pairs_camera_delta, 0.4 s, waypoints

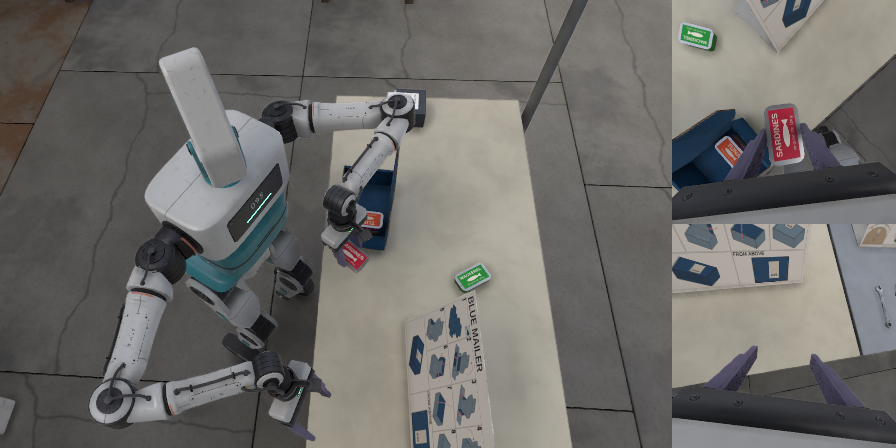R -46 467 1183, 37 63 68, -35 78 -53, 96. L 39 82 1347, 12 53 84, -64 69 -34, 60. Base. Camera 2208, -3 -48 -87

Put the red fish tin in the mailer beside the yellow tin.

R: position x=-1 y=+0 z=+0 rotation rx=+0.3 ry=-0.1 rz=+0.3 | L: position x=+0 y=+0 z=+0 rotation rx=-0.1 ry=-0.3 rz=-0.1 grip=-6 | base forward=-14 left=-2 turn_left=+14.7
